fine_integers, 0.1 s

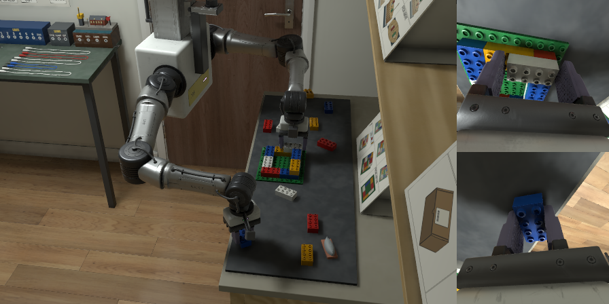R 466 -615 35, 0 0 -100, -74 -67 0, 30. L 503 -146 57, 0 0 -100, 99 16 0, 70. Base. Camera 829 -1657 1119, -29 76 -58, 94 33 -3
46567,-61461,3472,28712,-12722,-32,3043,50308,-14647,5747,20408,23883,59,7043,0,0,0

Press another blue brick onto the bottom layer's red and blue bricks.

46630,-61314,5830,28658,-12849,-26,2143,50141,-14524,7297,20406,23883,63,7094,12,2,0
